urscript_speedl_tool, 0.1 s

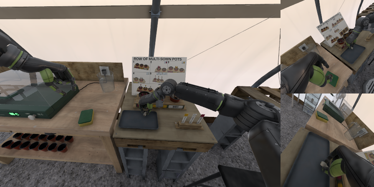R 29 424 394, 0 100 1, -93 -1 37, 3, tips 15 33 125, 16 58 127, 6 43 71, -10 40 63, -22 39 57. L -285 205 307, 24 96 -11, -40 -1 -92, 12, tips 15 -28 124, 15 -66 125, 6 -43 75, -10 -40 66, -21 -39 60. Base. Camera 458, 0 59 81, 100 0 0

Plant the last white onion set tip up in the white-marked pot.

speedl(in_tool([0.012, -0.011, 0.000, 0.01, 0.02, 0.66]), a=5) # right
rq_move(255) # right
set_thumb([0.000, 0.000, 0.000]) # right
set_index([0.000, 0.000, 0.000]) # right
set_middle([0.000, 0.000, 0.000]) # right
set_ring([0.000, 0.000, 0.000]) # right
set_little([0.000, 0.000, 0.000]) # right
speedl(in_tool([0.000, 0.000, 0.000, 0.00, 0.00, 0.00]), a=5) # left
rq_move(223) # left
set_thumb([0.000, 0.000, 0.000]) # left
set_index([0.000, 0.000, 0.000]) # left
set_middle([0.000, 0.000, 0.000]) # left
set_ring([0.000, 0.000, 0.000]) # left
set_little([0.000, 0.000, 0.000]) # left
set_base([0.000, 0.000, 0.00])
